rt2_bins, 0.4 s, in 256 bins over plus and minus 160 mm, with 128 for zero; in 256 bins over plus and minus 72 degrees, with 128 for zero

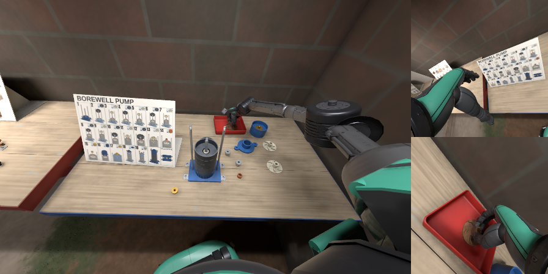R 665 -416 772, -1 -10 -99, 100 -10 0, 12, tips 15 34 124, 23 60 124, 6 62 124, -10 43 55, -22 42 50. L 426 247 1210, 0 0 -100, -100 0 0, 96, tips 15 12 123, 21 -106 124, 4 -106 125, -13 -107 122, -28 -104 102. Base. Head -20 40. Camera 129 -29 1308, 64 -26 -72, -34 -94 4

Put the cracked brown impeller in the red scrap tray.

0 128 128 125 128 128 128 255 128 126 129 128 128 128 128 128 128 128 128 128 128 128 128 128 128 128 128 128 128 0 128 128 128 128 128 128 128 128 128 128 128 128 128 128 128 128 128 128 128 128
